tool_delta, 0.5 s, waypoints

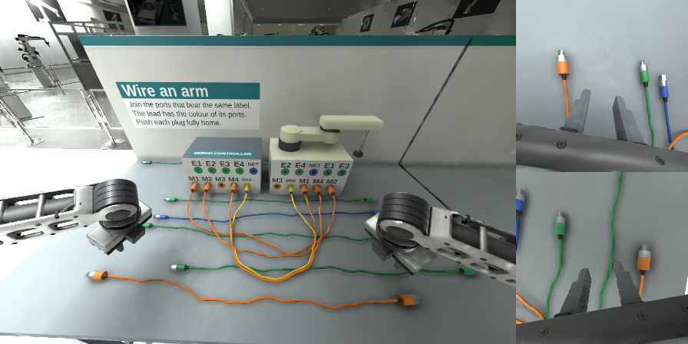R 326 414 219, 41 90 15, 35 -1 -94, 33. L -345 412 260, -42 89 17, 37 0 93, 32. Base. Head 3 36. Camera 499, 0 59 81, 100 0 0

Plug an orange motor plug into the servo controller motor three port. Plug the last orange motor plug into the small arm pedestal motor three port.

R487572529484502534500 L524422549518500465500 B500500500
